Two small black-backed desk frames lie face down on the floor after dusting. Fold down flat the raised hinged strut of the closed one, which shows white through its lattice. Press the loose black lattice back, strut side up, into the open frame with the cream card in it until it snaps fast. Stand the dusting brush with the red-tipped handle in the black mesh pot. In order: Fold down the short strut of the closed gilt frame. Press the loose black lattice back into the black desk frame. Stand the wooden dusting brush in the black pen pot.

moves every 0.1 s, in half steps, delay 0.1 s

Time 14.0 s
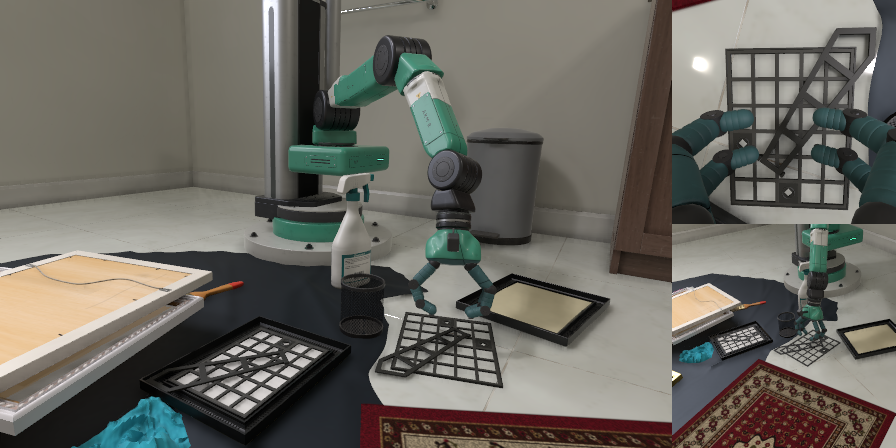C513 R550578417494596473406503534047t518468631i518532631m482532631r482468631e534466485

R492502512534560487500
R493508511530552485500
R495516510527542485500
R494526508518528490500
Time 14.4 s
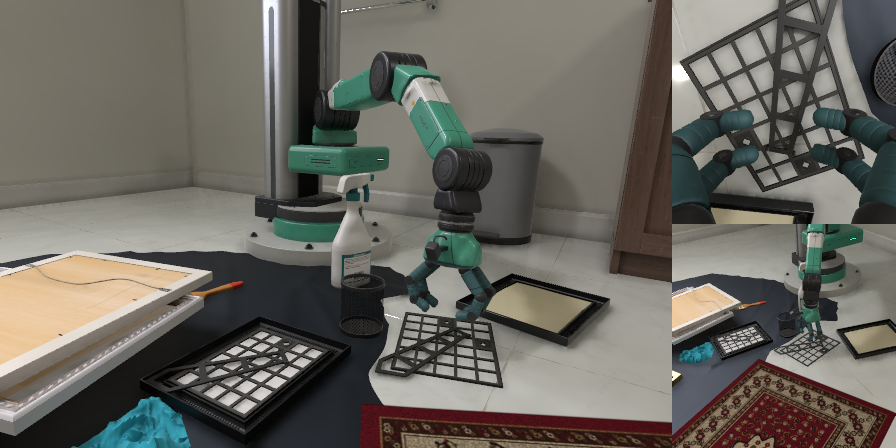C513 R549579420497600496425501566047t518468630i518532631m482532631r482468631e530475482

R495534504510516494500
R498526501
R499514498
hold
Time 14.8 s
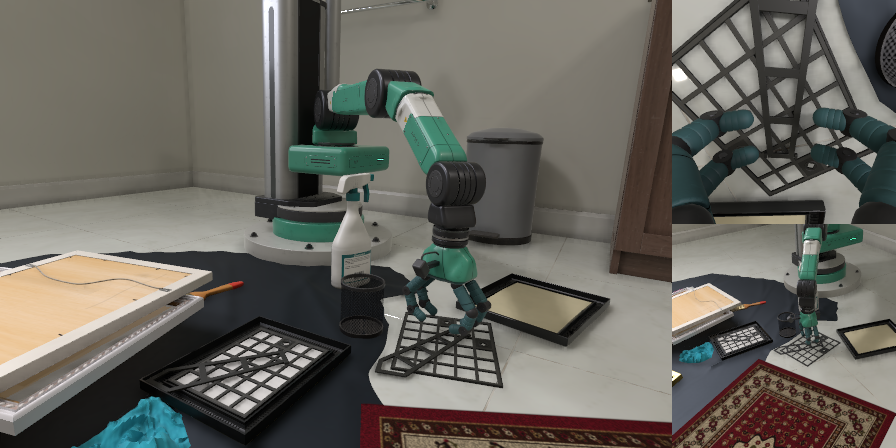C513 R549584420500600500430499572047t518468630i518532631m482532631r482468631e529482481

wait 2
R500500500
R501504502500502500500
R504510502
R505512503500504500500
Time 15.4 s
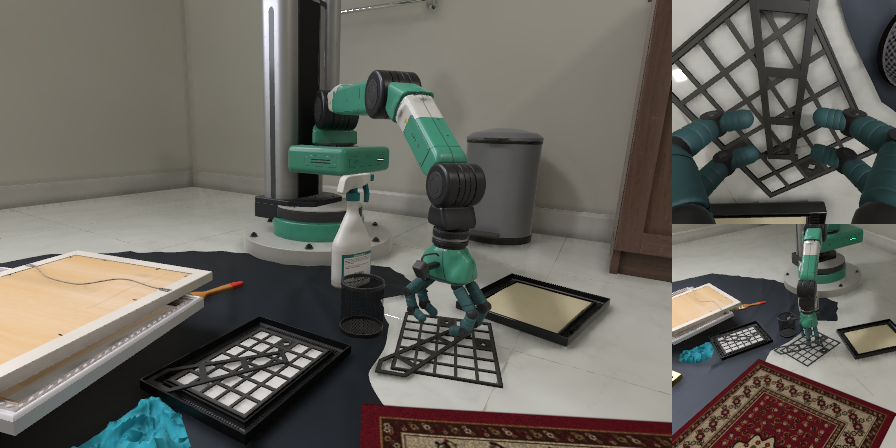C513 R549585420500600500431499572047t518468630i518532631m482532631r482468631e529482481

R504512502
R504510502499504498500
R504512502
R504512502500502500500
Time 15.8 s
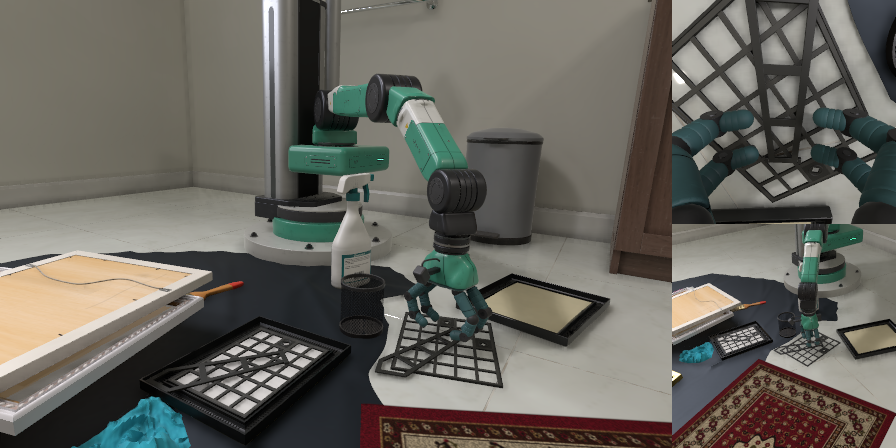C513 R550587421500600500432500574047t518468630i518532631m482532631r482468631e530484481

R503512500500502500500
R503512500500502500500
R503512500
R501512502
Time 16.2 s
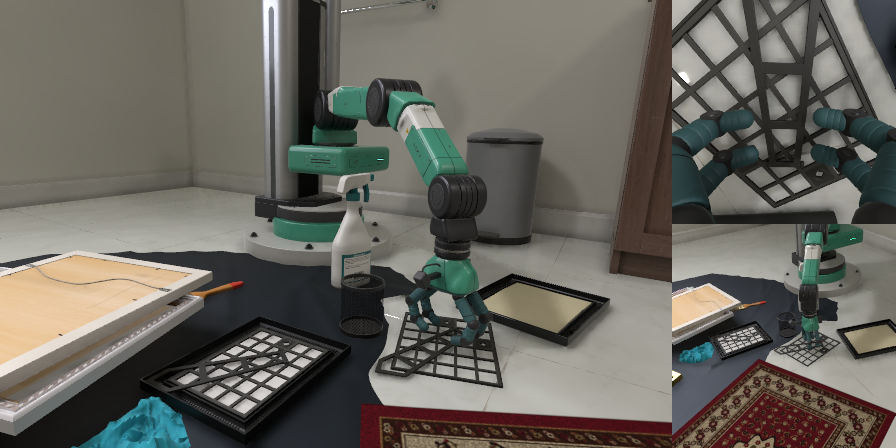C513 R550590421500600500433500574047t518468630i518532631m482532631r482468631e530487481

R500512500
R500512500
R500514500
R500512500
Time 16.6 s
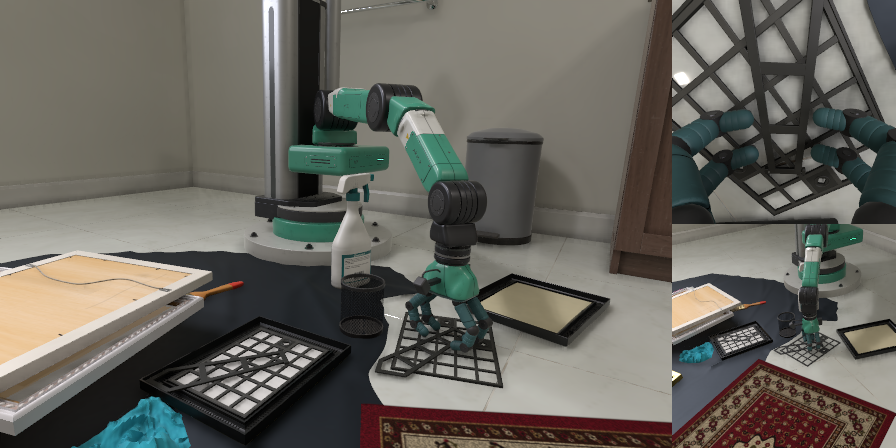C513 R550592421500600500433500574047t518468630i518532631m482532631r482468631e530489482

R500512500
R500500500
hold
Rr500499500
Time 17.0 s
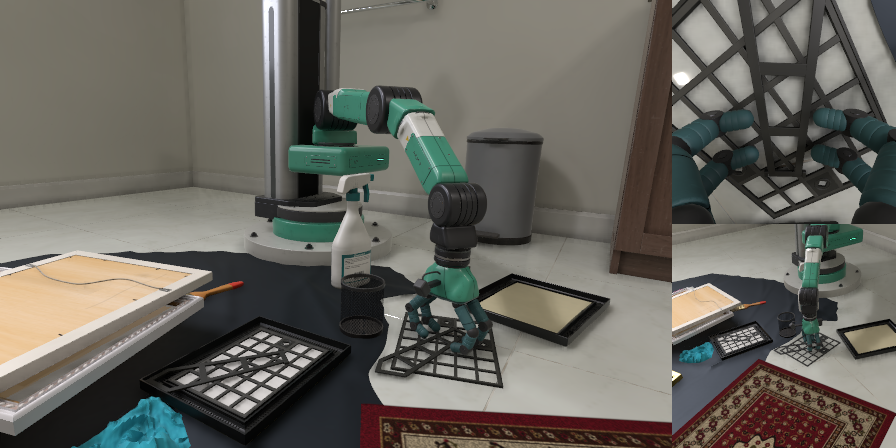C513 R550592421500600500433500574047t518468630i518532630m482532630r482468630e530489482

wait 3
Rt500508500i500492500m500492500r500508500
Rt500511500i500488500m500488500r500512500
Rt500512500i500488500m500488500r500512500
Rt500500499i500499499m500501499r500499499
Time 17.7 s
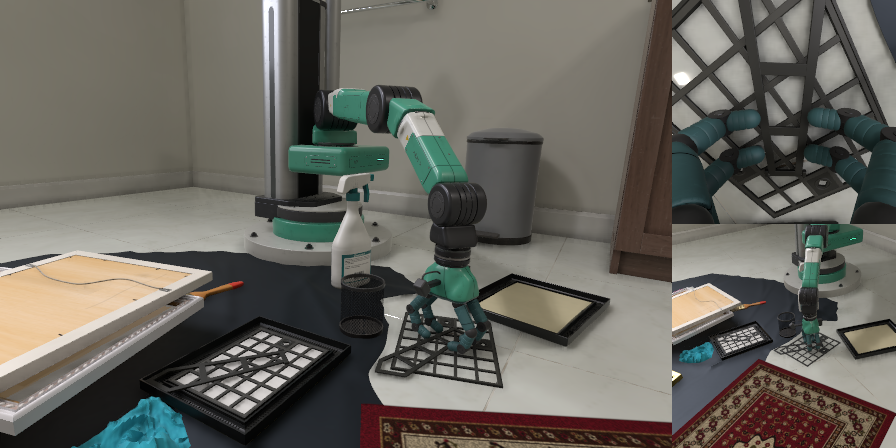C513 R551592421500600500433500574037t518474632i518527632m482525631r482477631e530489482

Rt500502497i500495497m500498497r500500498
hold
R500500500498502501500t500505499i500493498m500496499r500504499
R501496502494500508500t500505499
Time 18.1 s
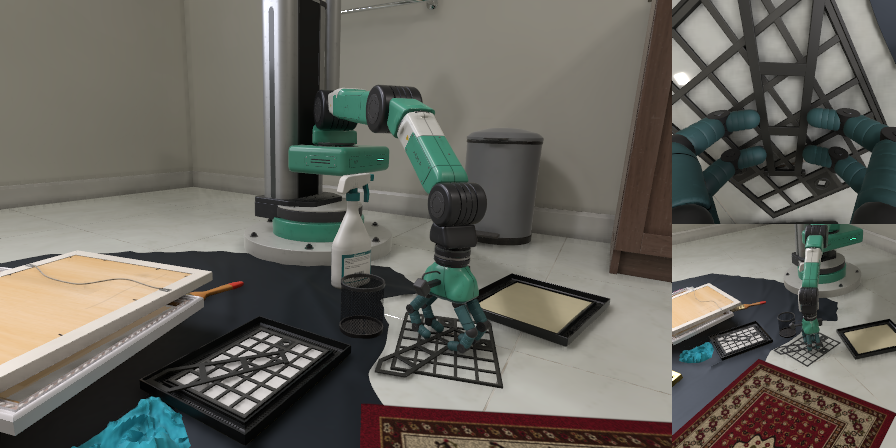C513 R550592421500600500433500575037t518473630i518527630m482524629r482476630e530489482

R501494502489500515500i500493498m500495499r500505499
R503492500484500519500i500492497
R501492502484500519500
R501494502
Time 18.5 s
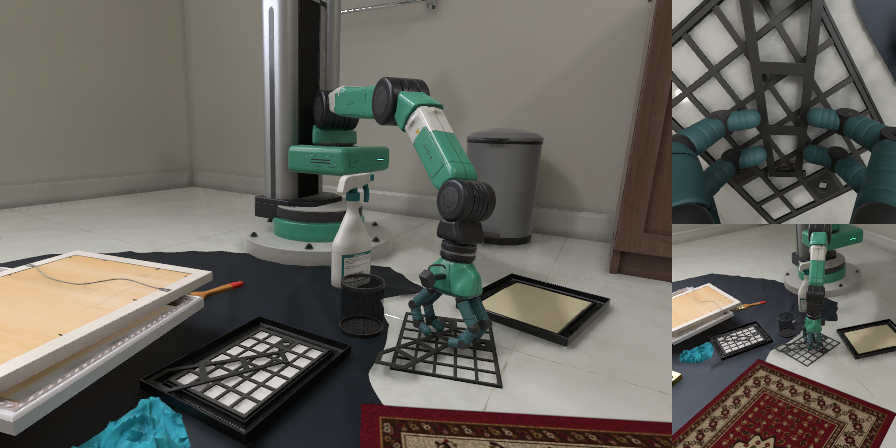C513 R550591421489599490433500575037t518474631i518527631m482524630r482476630e535484483

R501498502497500505500t500504498i500495498m500497499r500503499
Rt500501500i500499500m500499500r500501500
Rt500498500i500502500m500502500r500498500
Rt500496500i500504500m500504500r500496500
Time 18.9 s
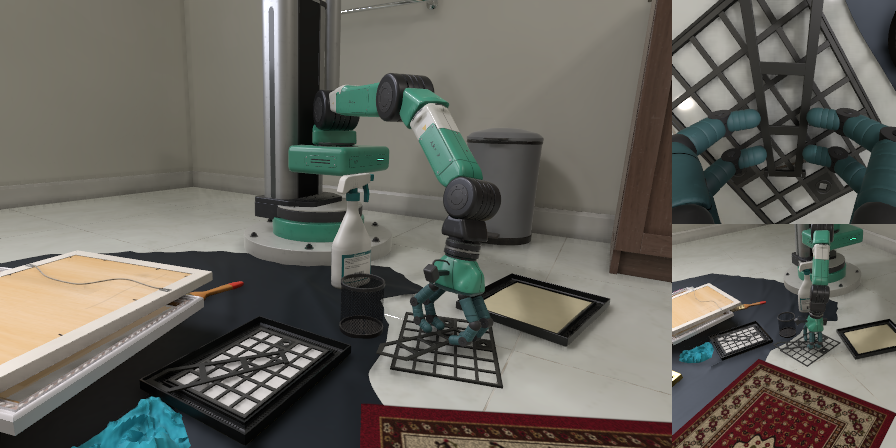C513 R550590421487598489433499575037t518473631i518527631m482525630r482476630e536483484

Rt500494500i500507502m500507501r500492501
Rt500494502m500508503r500492503
hold
hold
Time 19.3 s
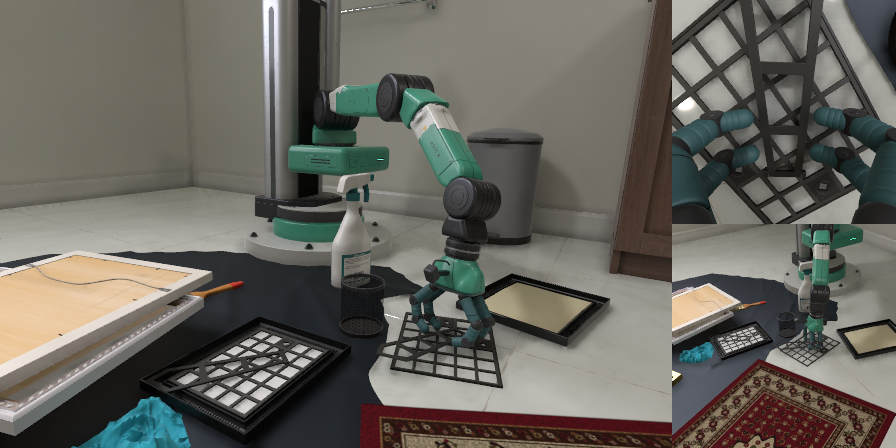C513 R550590421486598489433499575051t518466633i518533633m482533632r482467633e536483484

R499502498505500496500
R497506500513500484500
R496510498517500477500t500510498i500492498m500492498r500508498
R497510497514500483500t500513498i500488498m500488498r500512498
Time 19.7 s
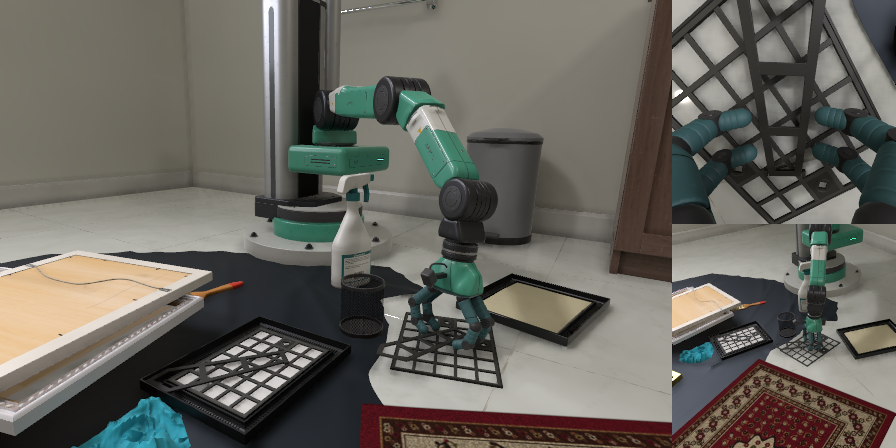C513 R550591421495600496433500575047t518468633i518532633m482532633r482468633e532486482

R500508500
Rt500502499i500499499m500497499r500506499
Rt500504497i500495497m500497498r500503498
Rt500507497i500492496m500494497r500506497
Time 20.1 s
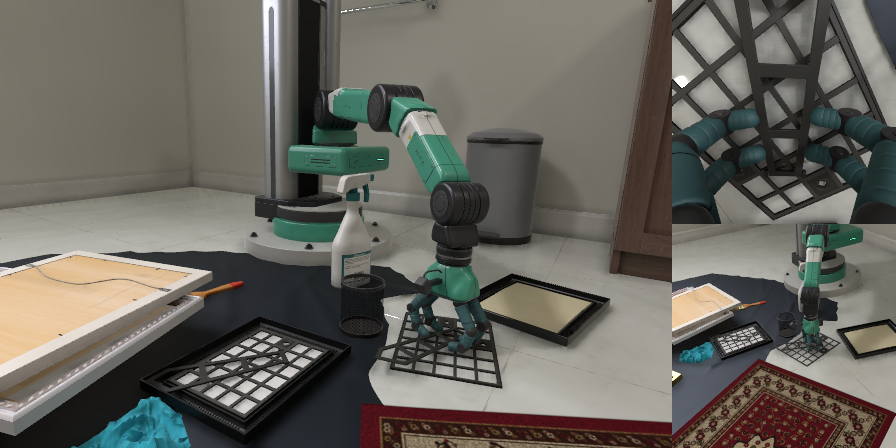C513 R550592421498600499433499574039t518473632i518529632m482526631r482475631e531489482

R500502500t500507497i500490496m500492497r500507497
hold
Ri500491497
Ri500490497
R500492500t500509496i500486495m500489496r500510496
R500480500t500510496i500485494m500487495r500512495
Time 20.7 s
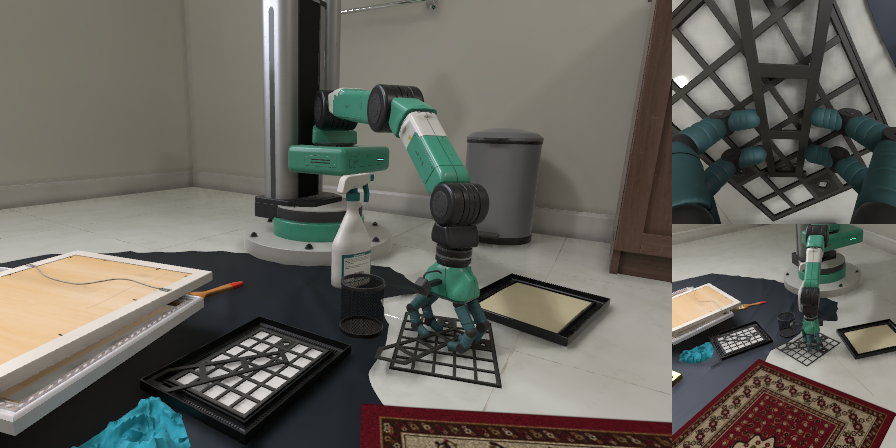C513 R550592421498600499433499574038t518474631i518528631m482525630r482476631e531488482

R500468500
R500466500m500489496
R500456500i500486495r500510496
R500448500
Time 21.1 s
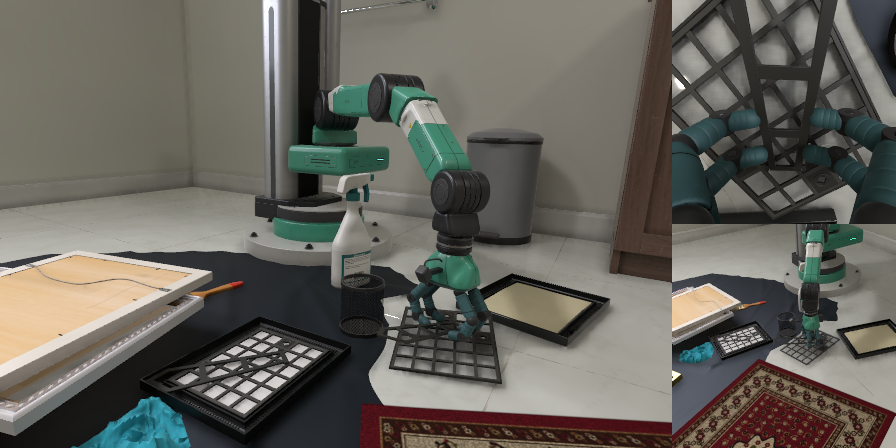C513 R550585421498600499433499575037t518474631i518528631m482524630r482477630e531481482

R500434500
R500424500
R500422500
R500432500
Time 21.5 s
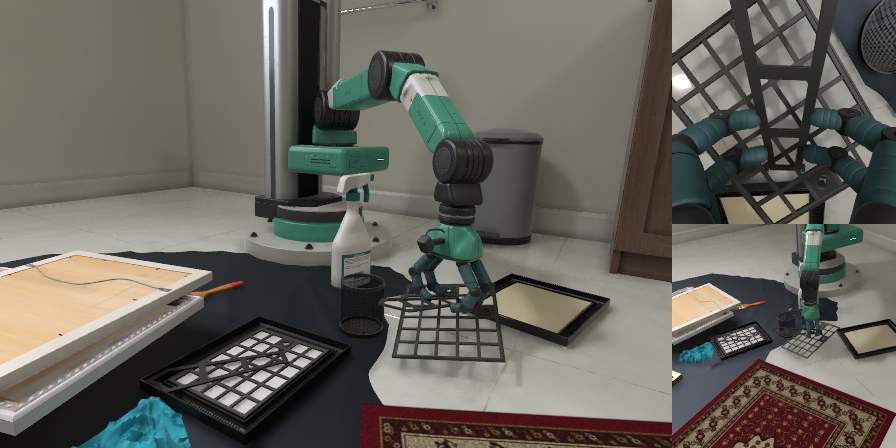C513 R550571421498600499433500575037t518474631i518528631m482524630r482477630e530469483

R500448500
R500460500
R500478500
R500490500
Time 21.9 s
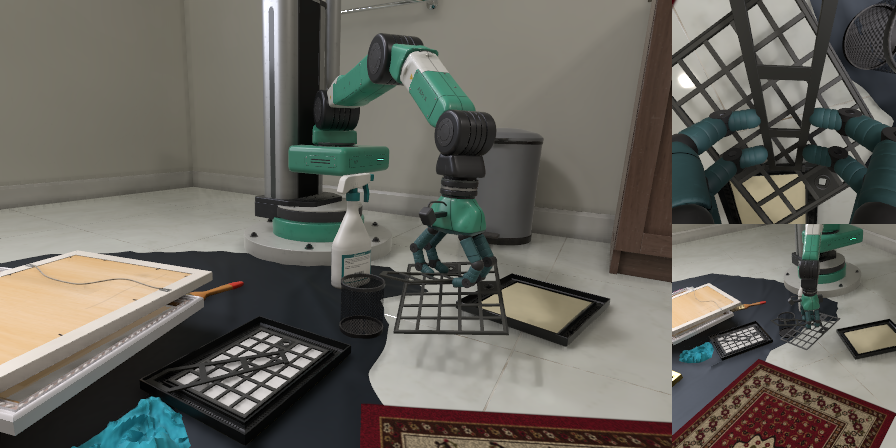C513 R550562421498600499433500575037t518474631i518528631m482524630r482477630e530463484

hold
hold
R505500503499494498500
R511500507500486497500
R518500511502476496500
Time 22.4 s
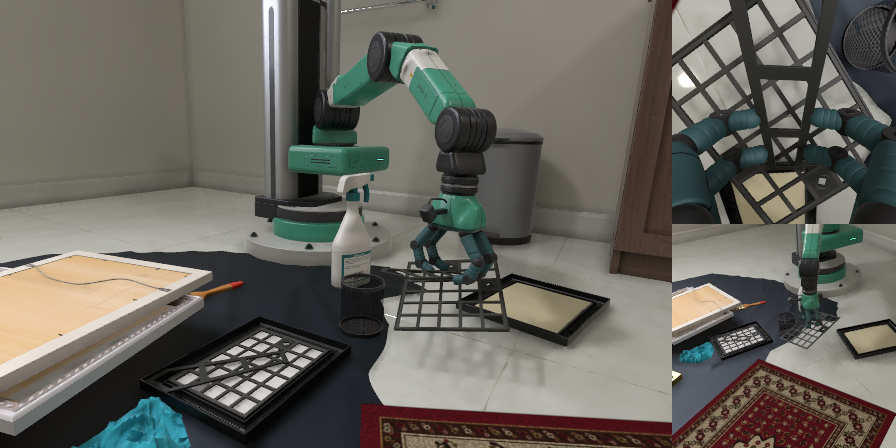C513 R551562422499600498431500573037t518474631i518528631m482525630r482477630e530462485

R523502515502466493500
R530502519501458492500
R534502524499452490500
R538502526499448490500
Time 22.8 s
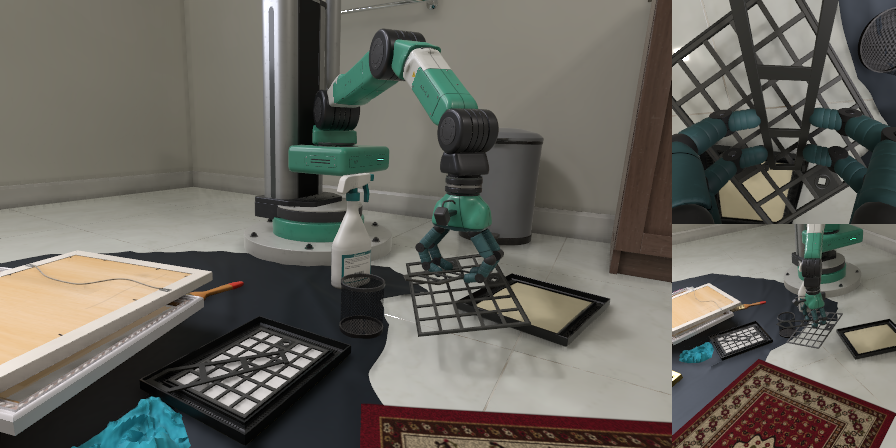C513 R556563425503600500416503553037t518474631i518528631m482525630r482477630e532460486

R539502527499444490500
R542502527498444489500
R540502529497444487500
R542502527495444488500
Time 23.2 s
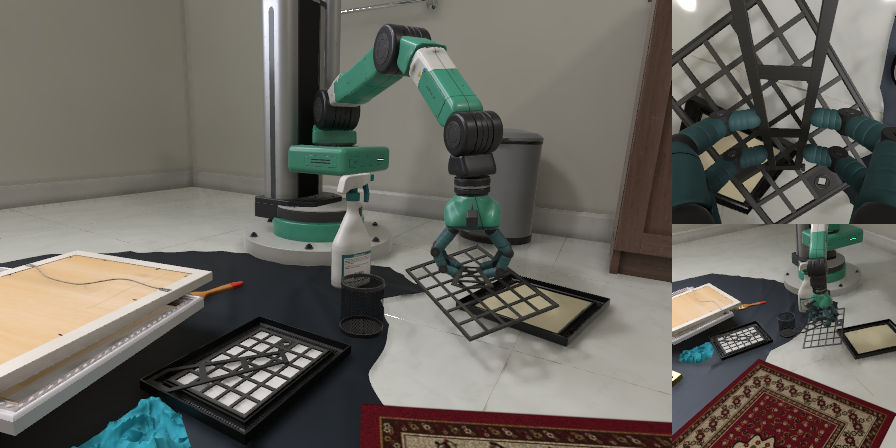C513 R564563431511599501402510518037t518474631i518528631m482525630r482477630e534458488

R542504527495444488500
R542504527494444490500
R540502529492444488500
R540502529492444488500
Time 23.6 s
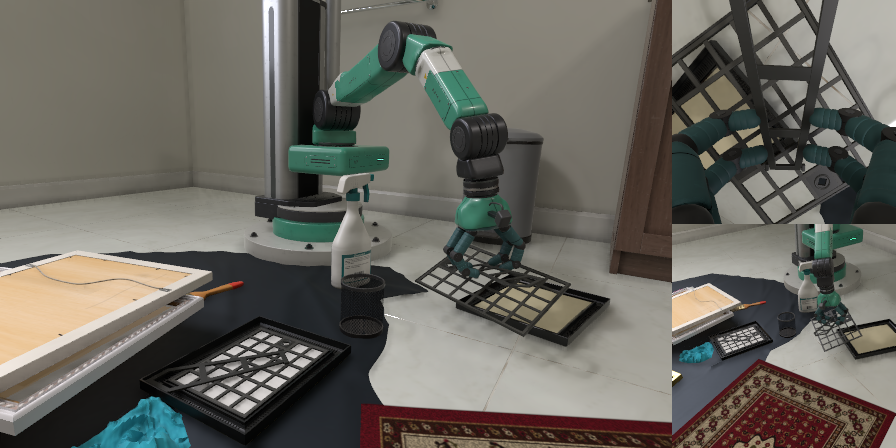C513 R573564436517598503404518478037t518474631i518528631m482525630r482477630e538456489

R542502527490444488500
R542502527490444488500
R542502527488444489500
R543504529488444489500
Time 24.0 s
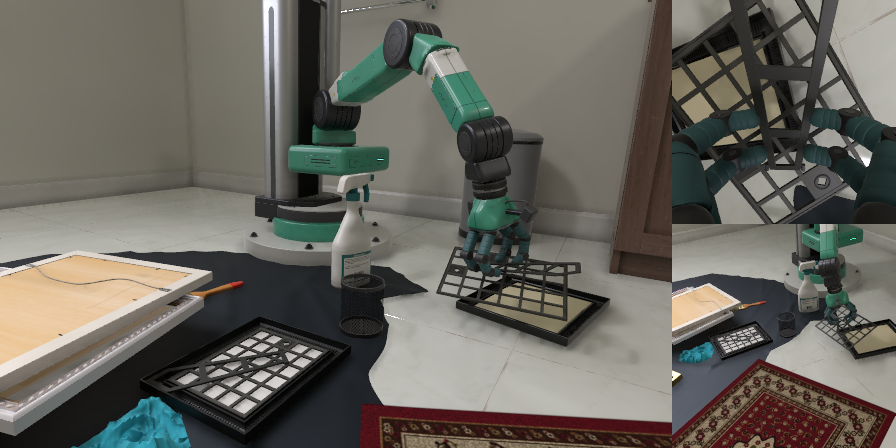C513 R582564442524597504422522442037t518474631i518528631m482525630r482477630e541455491

R543504529487444488500
R541502526485446489500
R542502527485446489500
R542502527485446489500
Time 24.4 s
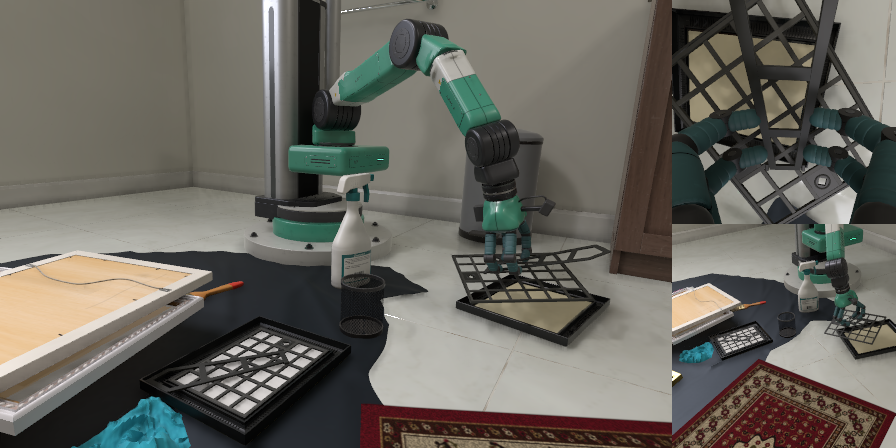C513 R590565448529595506452520415037t518474631i518528631m482525630r482477630e545455494

R542504527482446489500
R540504529482446489500
R540504529482446489500
R541508526482450489500
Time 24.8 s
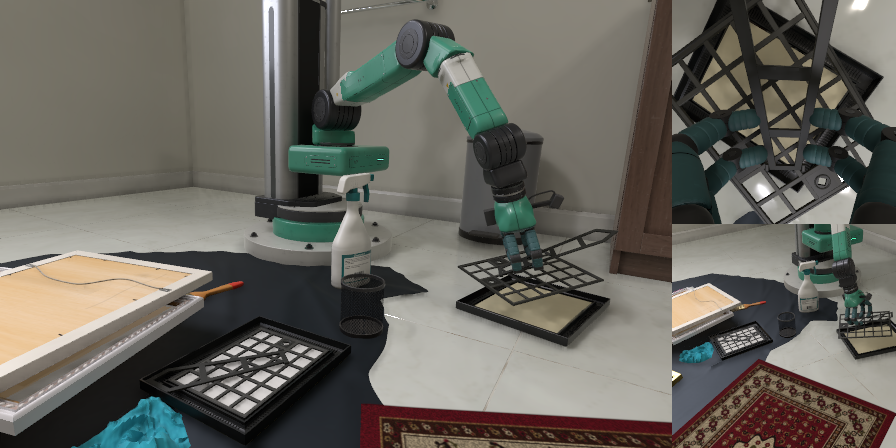C513 R599566454534594507488511401037t518474631i518528631m482525630r482477630e549455496

R538516526484454490500
R530534519488464495500
R519550513490476498500
R510552505
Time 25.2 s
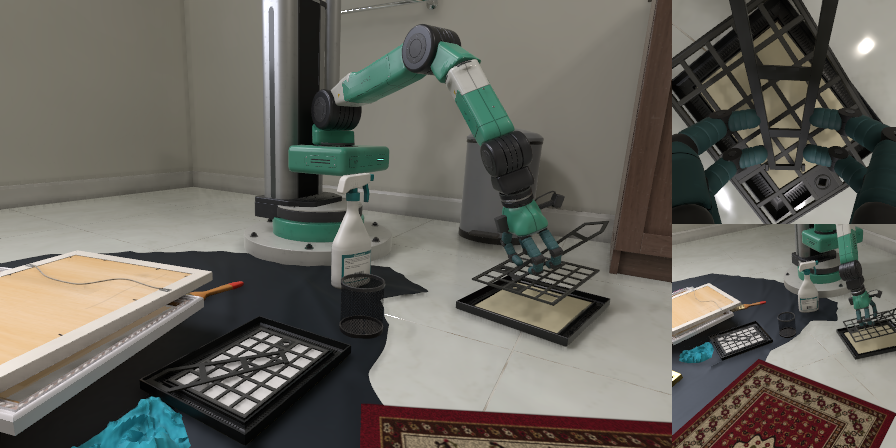C513 R606571458537593508518501402037t518474631i518528631m482525630r482477630e553460497

R504538502
R500520500
R500506500498500501500
hold
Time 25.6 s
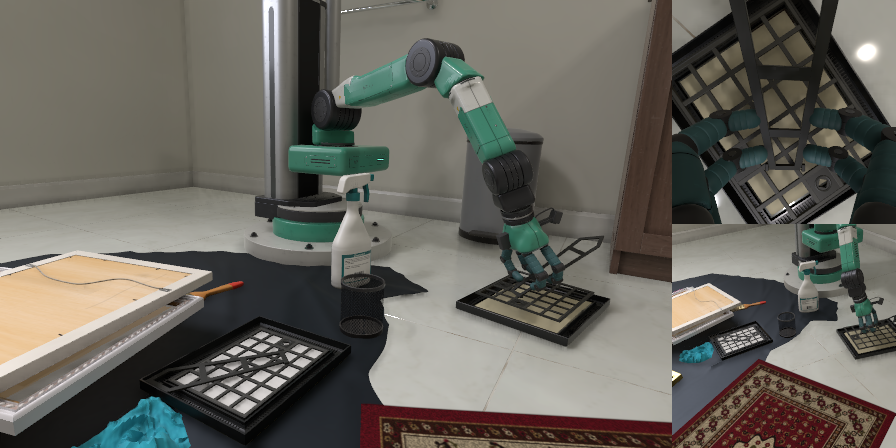C513 R606578459537593507520500402037t518474631i518528631m482525630r482477630e554464496

R500500500
hold
hold
R500500500500500497500
R498502501
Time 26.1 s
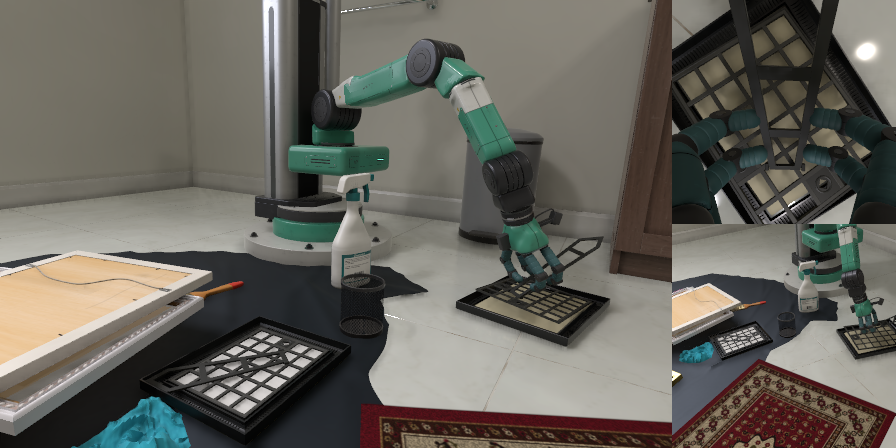C513 R606578459537593507520499402037t518474631i518528631m482525631r482477631e554464496

R497502503500500494500
R497504503499500490500
R497504503500500487500
R497506503500502487500
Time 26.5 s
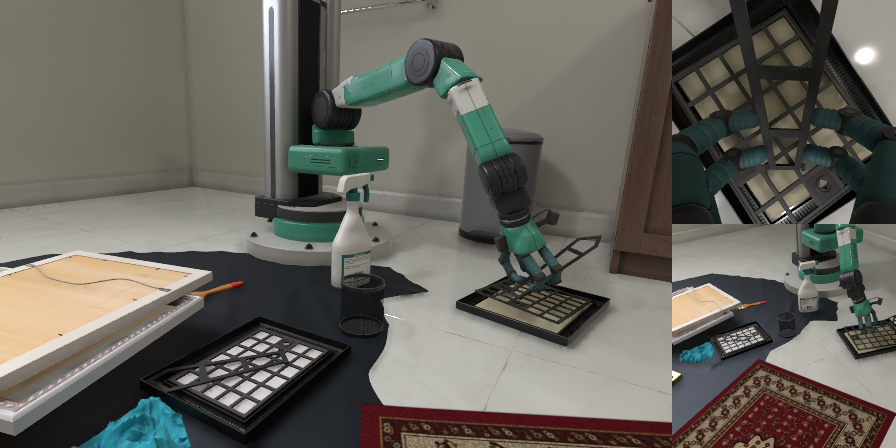C513 R606578459541591507520498402037t518474631i518528631m482525631r482477631e552464495

R497504503499502490500
R497504503499500490500
R498502501501500492500
R498502501500500494500
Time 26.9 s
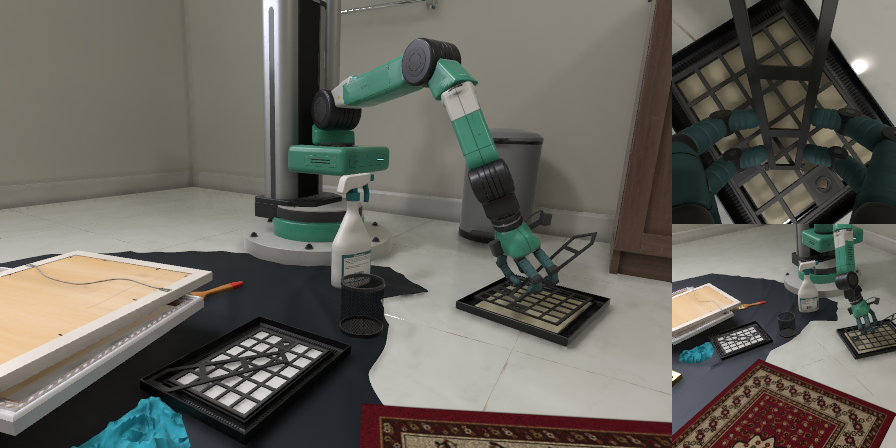C513 R606579460548587506520496402037t518474631i518528631m482525631r482477631e551464494

hold
R499500498
hold
hold
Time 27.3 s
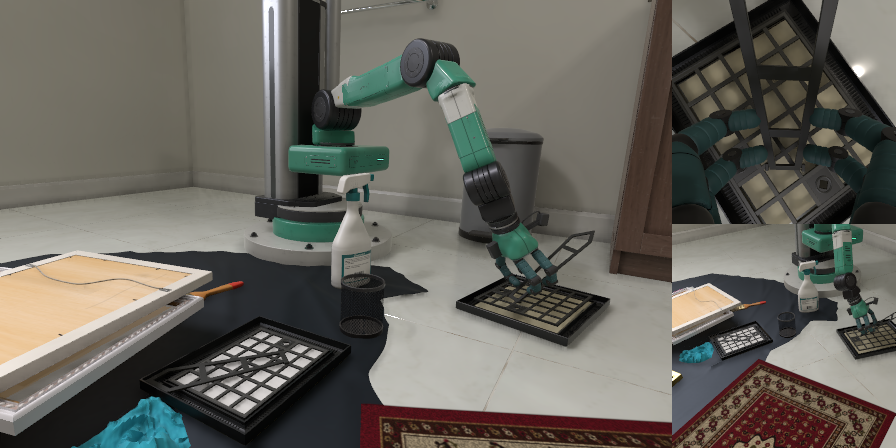C513 R606579460549587506519496402037t518474631i518528631m482525631r482477631e550464494

hold
R500500500499502498500
R500502503
R500504503499500498500
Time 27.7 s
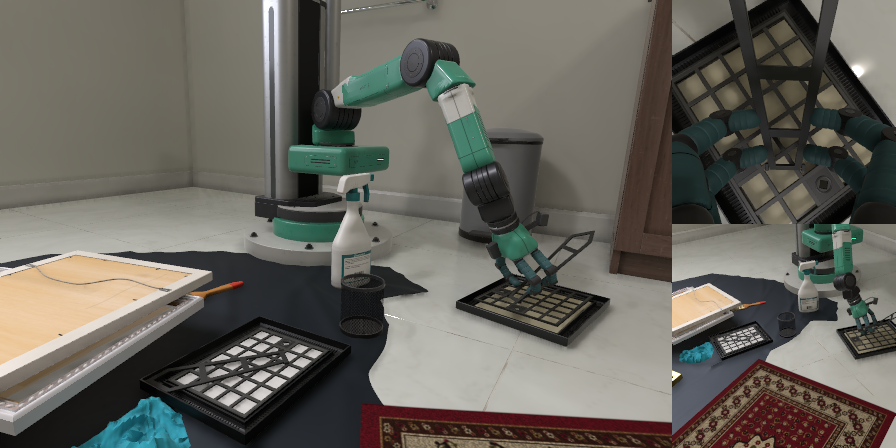C513 R606579460550586505519495402037t518474631i518528631m482525631r482477631e550464494

R501510502499500498500
R500512500
R500512500t500508496i500489497m500491496r500508496
Rt500503499i500496499m500497499r500503499
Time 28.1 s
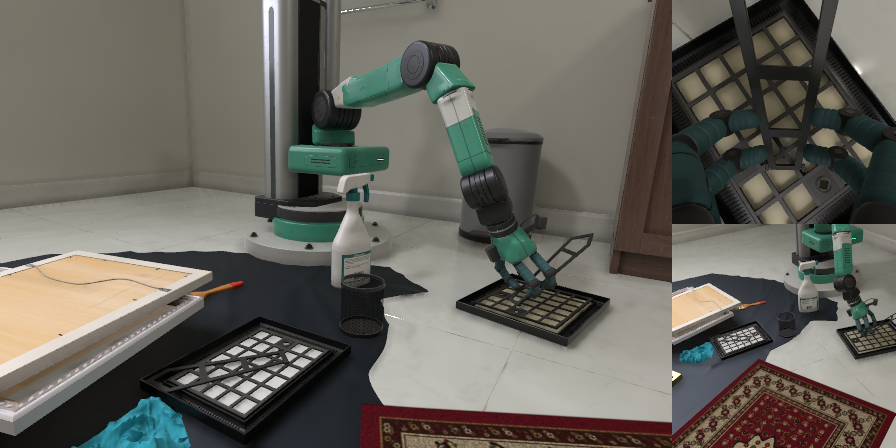C513 R606581460551586505519494402038t518474631i518528631m482525631r482477630e550466494

Rt500499500i500501500m500501500r500499500
Rt500496500i500503500m500503500r500496500
Rt500494501i500504501m500505500r500494500
Rt500494500i500505502m500506500r500492500
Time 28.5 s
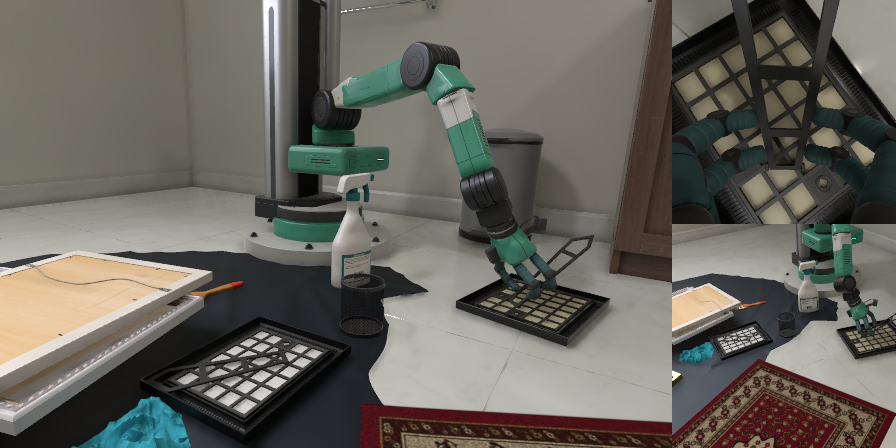C513 R606582460551586505519495402045t518470632i518532632m482527631r482474630e550466493

Rt500497499i500502500
Rt500500499i500499498m500503500
hold
R494494500
R493486501t500504500i500496500m500496500r500504500
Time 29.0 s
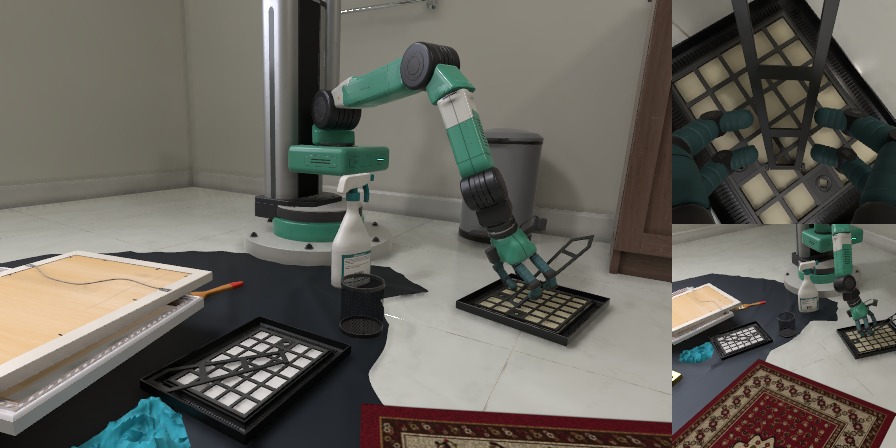C513 R606582460551586505519495402048t518468631i518532631m482532631r482468630e550466493

R497478500t500502500i500496499m500496499r500504499
R506476500t500503500i500496500m500496500r500504500
R513480502t500511500i500488500m500489500r500511500
R515486503t500504499i500497499m500497499r500503499
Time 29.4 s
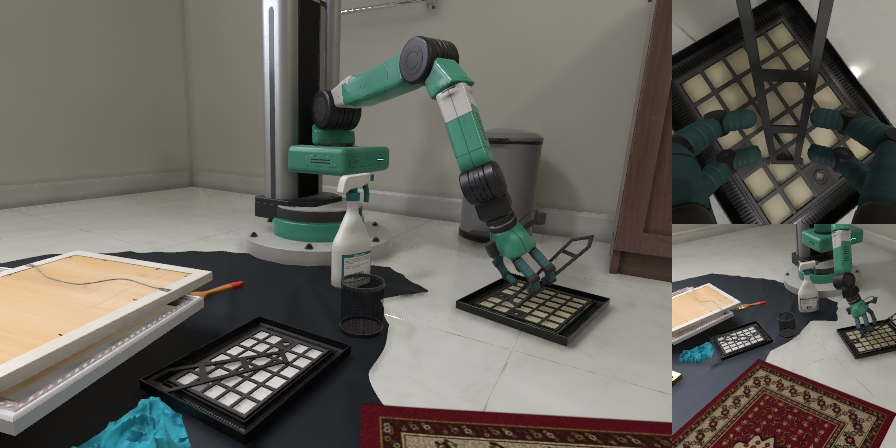C513 R606578460551586505518494402040t518472631i518528630m482528630r482472630e550462494

R511492501t500502500i500497500m500497500r500503500
R507498499t500501500i500495500m500495500r500504500
R507506502t500502500i500496501m500496501r500504501
R510512502t500503499i500496500m500496500r500504500
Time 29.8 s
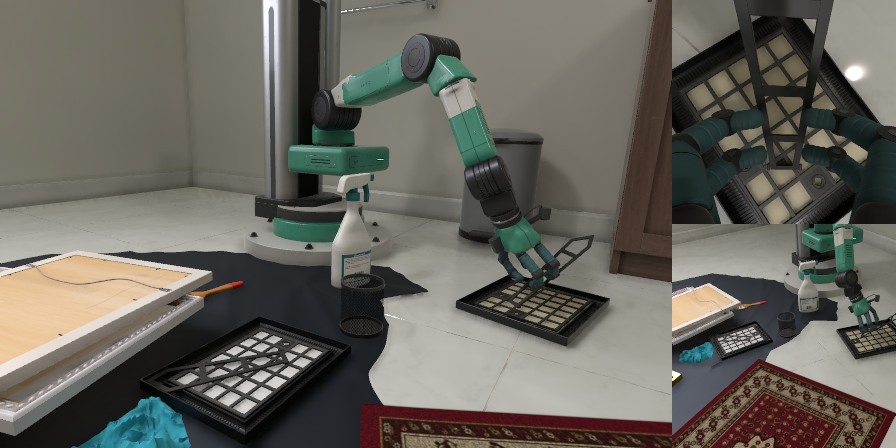C513 R608576460551586505518495402027t518477631i518521630m482521630r482478630e551462495

R515516503t500504500r500503500
R520520502t500500499i500498499m500498499r500501500
R520522502t500502499i500493498m500493498r500506498
R517522501t500501500i500498500m500498500r500502500
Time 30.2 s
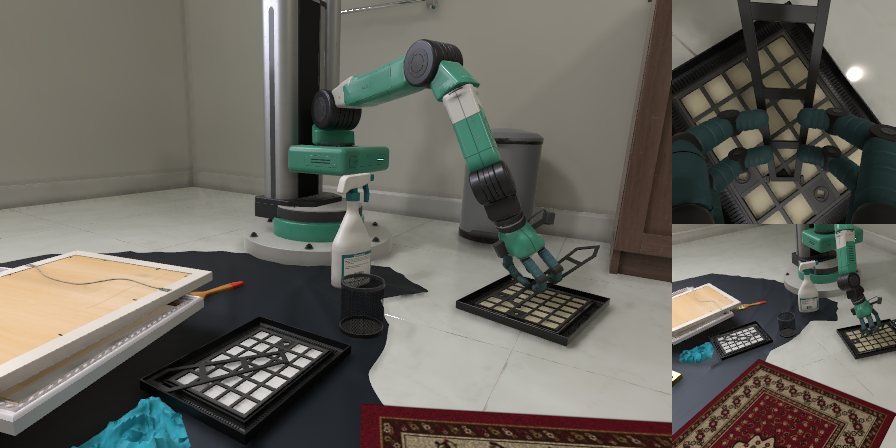C513 R611580461551586505519495402022t518480630i518518630m482518630r482482630e553466495

R513522502t500504499i500495498m500495498r500506498
R510520502t500501501i500503501m500503501r500498501
R508518501
R506516500
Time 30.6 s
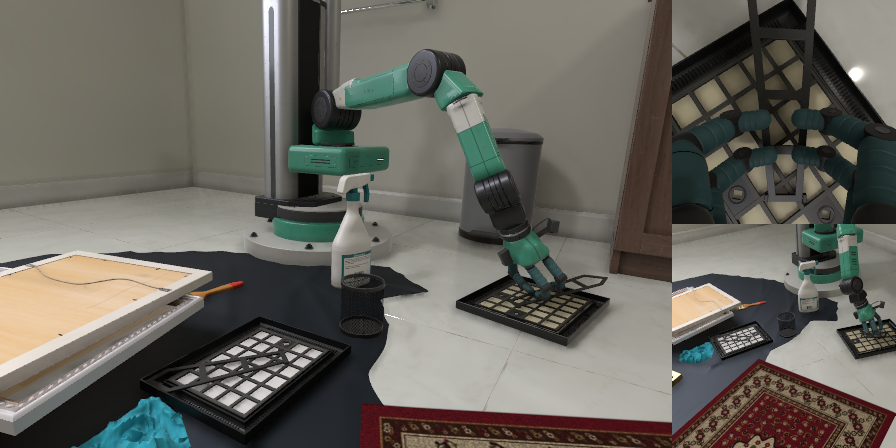C513 R613584461551586505519495402017t518482630i518515629m482515630r482485629e555471496

Rr500498501
R502502499
hold
hold
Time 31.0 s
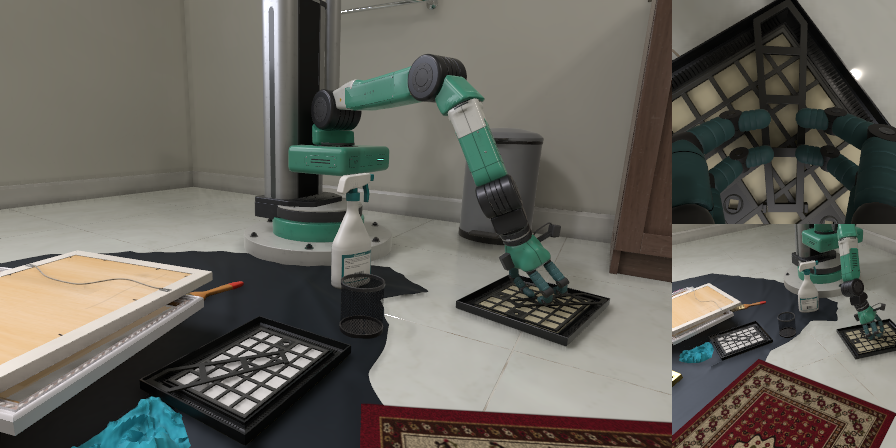C513 R614586461551586505519495402019t518482631i518518630m482518630r482482630e555472496

hold
R500502500
R500506500
R500510500
R500514500r500499501
R500516500
R498518501
